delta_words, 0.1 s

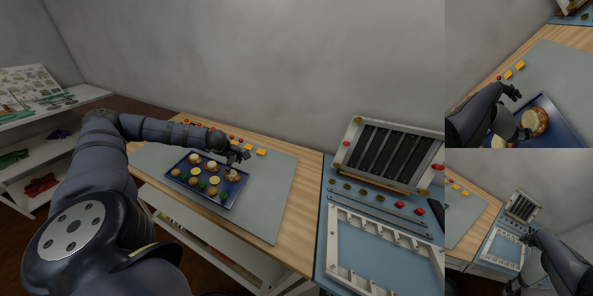R 301 190 30, 0 100 0, 65 0 76, 96, tips 15 -12 123, 21 106 124, 4 106 125, -13 107 122, -28 104 102. L 49 481 464, 0 100 0, -55 0 -84, 67, tips 15 -5 124, 24 -87 126, 7 -87 126, -10 -40 64, -21 -39 58. Base. Camera 560, 0 63 77, 100 0 0

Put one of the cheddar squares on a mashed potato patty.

R right 1 away 1 L right 20 up 8 away 40 ccw 1 open 1t500499499i500499500m499499499r500500502l500499501 B500500500
